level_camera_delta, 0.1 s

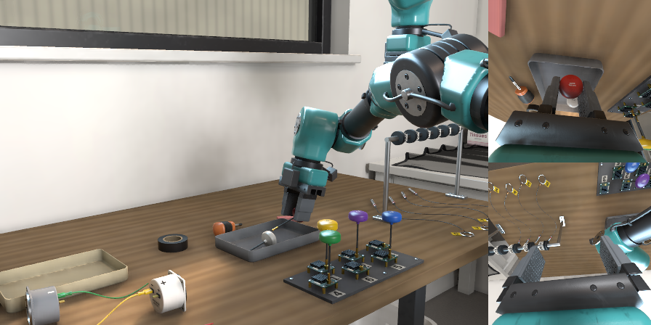R 347 29 1062, 0 100 0, -73 0 -68, 94. L 110 300 1030, -21 97 -10, 56 4 -83, 33. Camera 357, 0 18 98, 100 1 0

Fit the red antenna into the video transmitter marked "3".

R500500500 L511480495501510485467
